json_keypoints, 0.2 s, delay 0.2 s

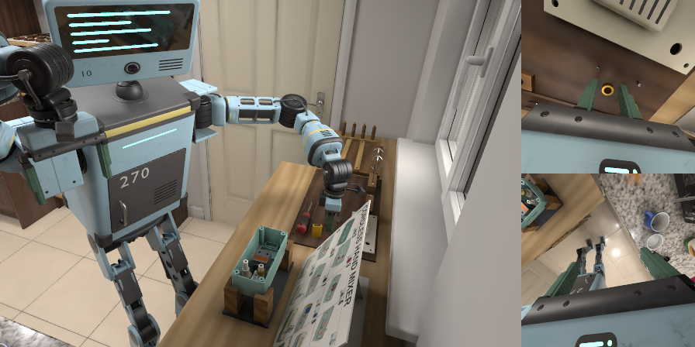R 328 -281 417, 0 0 -100, 0 -100 0, 110. L 502 403 20, 0 0 -100, 52 -86 0, 37. Base. Camera 940 -471 760, -56 66 -50, 75 66 2
{"right": {"points": [327.9, -280.8, 536.9, 328.1, -215.8, 417.0, 328.2, -345.8, 416.9]}, "left": {"points": [502.0, 402.7, 140.0, 516.4, 378.3, 19.9, 486.8, 427.4, 20.1]}, "base": [0.0, 0.0, 0.000]}

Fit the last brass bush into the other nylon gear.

{"right": {"points": [328.4, -281.2, 536.6, 328.5, -216.1, 416.7, 328.6, -346.1, 416.6]}, "left": {"points": [502.3, 401.6, 137.9, 506.9, 394.0, 17.8, 496.4, 411.5, 18.1]}}
